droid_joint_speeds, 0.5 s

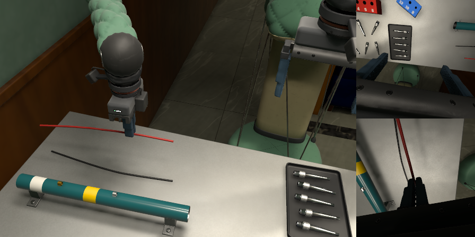R joints 89 49 -90 88 -92 89 -62, 879 -352 972, 0 -1 -100, -98 -18 0, 4. L joints 99 22 -82 77 -85 103 -124, 894 24 1192, 0 0 -100, 0 -100 0, 110. Torso joints 653. Camera 1381 -28 1515, -70 -28 -65, -37 93 1

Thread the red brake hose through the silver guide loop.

[0.05, -0.26, -0.06, -0.72, -0.01, 0.00, -0.44, 1.00, 0.01, 0.00, 0.01, 0.00, 0.01, 0.01, 0.00, 0.00, -0.010]
